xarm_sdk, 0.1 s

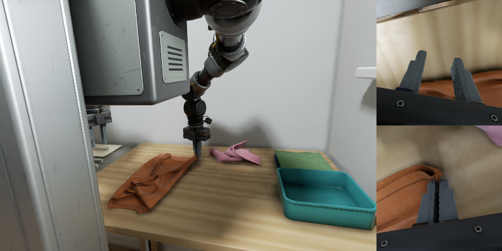R 577 -73 37, 4 -1 -100, -27 -96 0, 3. L 369 270 143, 0 0 -100, 91 -42 0, 36. Base. Camera -300 -298 388, 93 28 -24, 28 -96 -5
right.set_servo_cartesian([577.4, -72.7, 37.3, 180.0, -2.5, -15.5])
right.set_gripper_position(26)
left.set_servo_cartesian([369.4, 269.9, 142.8, -180.0, -0.1, 65.0])
left.set_gripper_position(275)
base.move(0.0, 0.0, 0.0)

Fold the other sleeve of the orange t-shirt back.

right.set_servo_cartesian([581.7, -67.0, 45.1, 179.6, -3.4, -13.0])
right.set_gripper_position(0)
left.set_servo_cartesian([369.2, 270.2, 142.6, -180.0, -0.1, 64.9])
